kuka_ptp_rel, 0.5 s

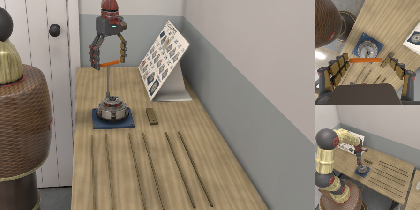R joints -12 -10 35 114 1 41 -118, 419 84 1050, -1 1 -100, 78 62 0, 113. Torso joints 276. Base. Camera 469 -1273 1544, 10 89 -44, 100 -8 6

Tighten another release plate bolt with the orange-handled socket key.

PTP_REL {A1 -0.44, A2 0.06, A3 0.03, A4 -0.06, A5 -0.68, A6 -0.10, A7 0.69}
